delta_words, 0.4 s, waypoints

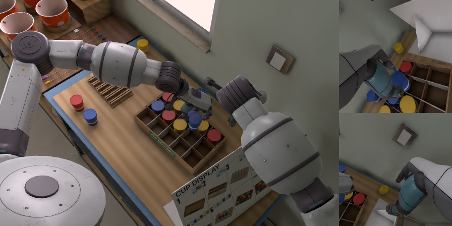R 263 819 527, 0 100 0, 78 0 62, 48, tips 21 11 153, 22 105 155, 9 54 93. L 130 997 628, 0 100 1, -100 0 -2, 32, tips 22 -21 154, 22 -91 155, 9 -55 81. Camera 1169, 2 84 54, 100 -2 0

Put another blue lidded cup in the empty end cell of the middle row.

R right 0 tipaway 0 close 1t500500500i500500500m500500500 L right 36 down 12 near 69 cw 1 close 15t501495500i501505500m500500500
